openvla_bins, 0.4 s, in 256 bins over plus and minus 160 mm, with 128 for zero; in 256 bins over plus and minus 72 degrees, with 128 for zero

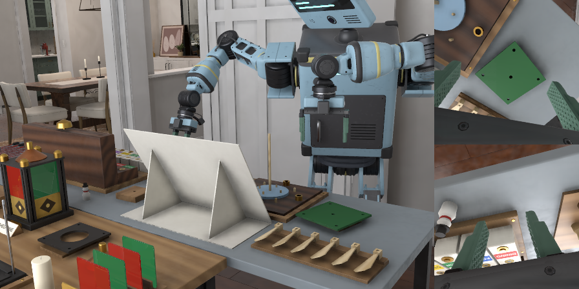R -158 15 1977, -21 98 -8, 79 12 -61, 48. L 313 -21 1431, 4 97 24, 96 3 -27, 110. Base. Camera 551, -4 -97 -24

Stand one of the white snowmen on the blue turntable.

114 116 141 128 121 126 112 128 128 128 128 128 128 255 128 128 128
